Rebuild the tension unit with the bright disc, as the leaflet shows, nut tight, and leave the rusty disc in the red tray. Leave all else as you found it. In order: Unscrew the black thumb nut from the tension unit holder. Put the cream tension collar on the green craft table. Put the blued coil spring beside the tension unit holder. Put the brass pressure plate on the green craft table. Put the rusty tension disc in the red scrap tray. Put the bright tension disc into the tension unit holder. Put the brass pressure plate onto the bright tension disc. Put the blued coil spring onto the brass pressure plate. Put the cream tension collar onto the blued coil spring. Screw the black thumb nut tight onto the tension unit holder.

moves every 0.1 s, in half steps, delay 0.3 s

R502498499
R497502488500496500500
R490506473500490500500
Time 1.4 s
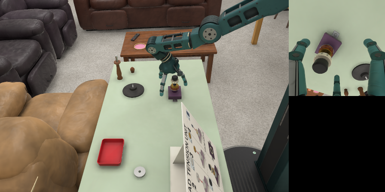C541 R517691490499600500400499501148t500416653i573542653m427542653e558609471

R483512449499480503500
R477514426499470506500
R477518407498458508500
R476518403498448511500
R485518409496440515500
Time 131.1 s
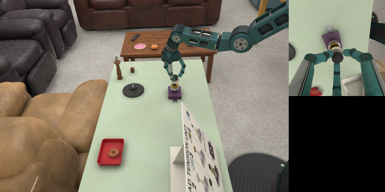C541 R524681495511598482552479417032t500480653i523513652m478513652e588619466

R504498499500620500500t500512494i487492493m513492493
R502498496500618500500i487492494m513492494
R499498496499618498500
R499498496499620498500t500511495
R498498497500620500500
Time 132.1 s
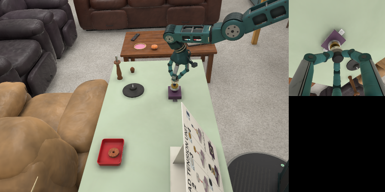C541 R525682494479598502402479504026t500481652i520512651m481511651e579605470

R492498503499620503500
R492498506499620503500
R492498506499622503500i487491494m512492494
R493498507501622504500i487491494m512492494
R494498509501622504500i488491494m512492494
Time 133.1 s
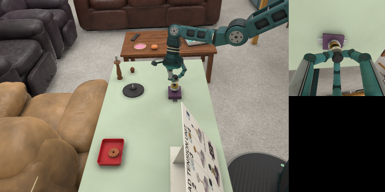C541 R524682493514598516560479577026t500481652i520511651m481511651e586615471

R502500511503622501500i489491494m512492494
R503500508502594503500i489491494m512491494
R503498508502548503500i489491494m512491494
Ri489490494m512491494
R502500503i489490494m512491494
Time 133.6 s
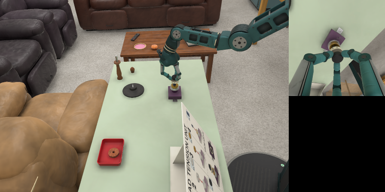C541 R523682494521598496597479488026t500481652i520511651m481511651e589619468

Ri489490494m512491493
R502498503503498501500t500506498i494495497m506495497
R502498503502494499500t500499500i499500500m500500501
R502498503500488500500i501500500m499500500
R502500503501482502500t500499500i501501500m499501500
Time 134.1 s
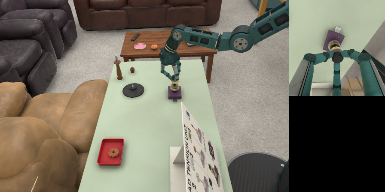C541 R523682494520598496596479482026t500481652i520511651m480511651e590620468

R501500502501456502500t500499499i502501499m498501499
R502500499500418500500t500498500i502501500
R502500499500390500500t500498499i501501500
R501500497500380500500i499500500
R501498497500380500500m501500500
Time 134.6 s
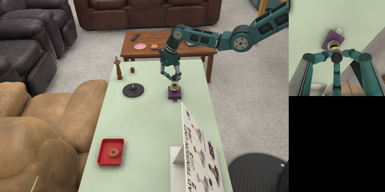C541 R524682494521598504596479516032t500477652i522512651m478513651e589619469

R502498499500380500500
R502498499498380501500t500501500
R503500501497380499500
R504500502499380498500t500502500
R503498501500380500500
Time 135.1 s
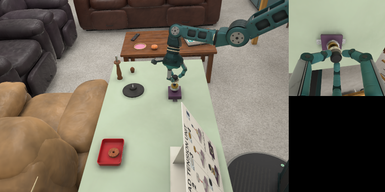C541 R524682494508598520539478589033t500475652i521512651m478513651e586615471

R504498502500380500500
R502498503500380500500t500503499
R502498503500380500500
R502498503502380499500
R501500504502382499500t500503499
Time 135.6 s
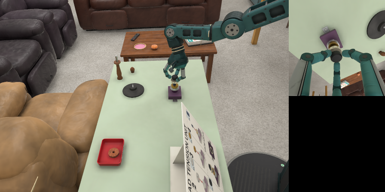C541 R524682494486598516438479575033t500475652i521512651m478513651e580607473

R499500503500380500500t500503499
R498500501500380500500
R498500501502380499500t500502500
R498500501503380501500i498499500
R498500501501380502500
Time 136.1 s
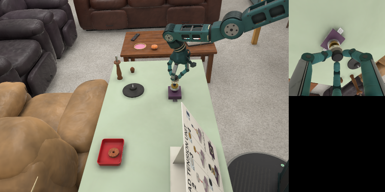C541 R524681495480598492408478468033t500477652i522513651m478513651e579607470

R498500501500380500500
R497500499502380499500i497498499
R497500499501380502500t500499500
R497500499501380502500t500498500
R497500499500380500500
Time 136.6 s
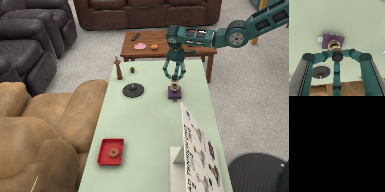C541 R524681495498598479488479403031t500478652i522513652m478513651e585615467

R497500499500380500500
R498500501501406502500
R498500501501454502500i499499499
hold
R500500500498498501500
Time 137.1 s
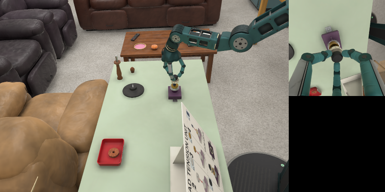C541 R524681495517598487577479440032t500476652i520512651m478513651e589619467

R501500502
hold
hold
Rm501499500
R502500499500502500500t500501501i500500501m499501501
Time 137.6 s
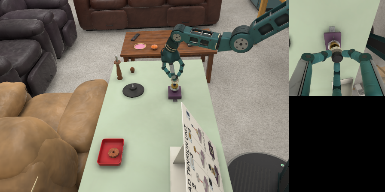C541 R524681495517598488581480445032t500476652i520512651m478513652e589619467

R502500499502504499500t500503501i499499502
R502502499502506499500t500504501
R500502500500508500500t500505500i497498501m499501500
R502500499499510498500t500500499i496497500
R502500499499518498500t500503498i497498498m503498499
R502500499500530500500t500508496i491495495m510495496
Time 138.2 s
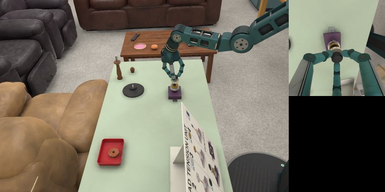C541 R524681495516598488578480441031t500479653i520511653m477514652e589620467

R502500499500564500500t500513495i487492493m515491494
R502500499500598500500t500515494i484491491m516491492
R502500499500616500500t500514494i485491492m515491493
R501498497500620500500i485491492
R501498497502620499500
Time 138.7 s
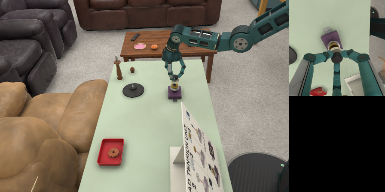C541 R524681495509598481543479412026t500481652i518510652m478512652e588618466

R498498497502620499500
R496498498500620500500
R496498498500620500500
R494498499500620500500
R496498501500620500500
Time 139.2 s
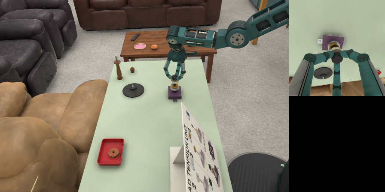C541 R525682494489598482451479416026t500481652i518510652m479512652e584614467

R495498503500620500500
R495498503500620500500
R493498504498622501500
R494498506499622503500
R496498508501622502500
